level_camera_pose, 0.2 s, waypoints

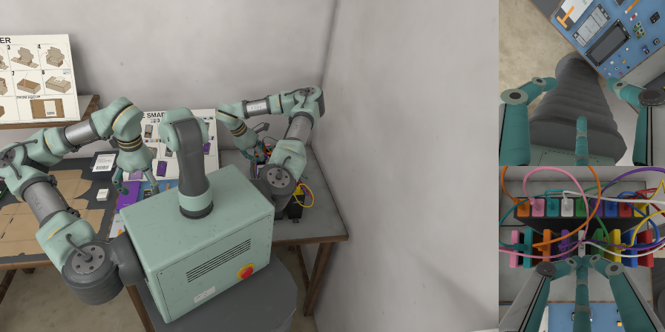R 53 805 978, 50 87 5, -33 25 -91, 0, tips 0 -8 146, 7 3 147, -6 4 148. L -296 662 667, 0 100 0, 15 0 99, 81, tips 0 48 146, 42 -24 146, -42 -25 147. Base. Camera 1002, 1 66 75, 100 -2 0
R513701494550587505467525409000t500500500i500500500m500500500 L426666417500600500515500599081t500500500i500500500m500500500 B500500500

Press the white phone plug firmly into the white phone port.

R516701495550586505467525409000t500503499i495497497m506498497 L429666417500600500515500599081 B503507500
